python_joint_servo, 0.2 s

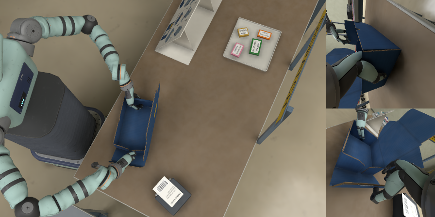R joints 75 65 -83 93 111 -32 -14, 552 -181 881, 7 8 -99, 57 82 11, 28, tips 12 11 91, 13 67 92, 5 36 62. L joints 40 43 -46 100 62 -52 -32, 531 115 807, 57 9 -82, -7 100 6, 5, tips 10 -32 103, 17 -48 104, 4 -49 104. Torso joints 241. Base. Camera 838 -368 2422, -11 28 -95, 98 19 -6
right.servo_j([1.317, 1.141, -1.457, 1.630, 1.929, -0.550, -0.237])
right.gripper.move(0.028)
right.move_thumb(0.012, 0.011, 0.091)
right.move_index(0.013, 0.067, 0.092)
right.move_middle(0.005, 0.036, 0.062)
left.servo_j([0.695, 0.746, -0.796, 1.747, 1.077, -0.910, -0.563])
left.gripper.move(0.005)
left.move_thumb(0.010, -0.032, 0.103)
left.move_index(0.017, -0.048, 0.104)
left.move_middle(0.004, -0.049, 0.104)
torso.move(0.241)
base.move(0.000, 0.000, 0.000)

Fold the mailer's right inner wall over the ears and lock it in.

right.servo_j([1.433, 1.081, -1.514, 1.673, 1.798, -0.557, 0.003])
right.move_thumb(0.013, 0.011, 0.091)
left.servo_j([0.693, 0.741, -0.803, 1.731, 1.078, -0.895, -0.584])
left.gripper.move(0.000)
left.move_thumb(0.016, -0.049, 0.095)
left.move_index(0.017, -0.040, 0.101)
left.move_middle(0.004, -0.047, 0.103)
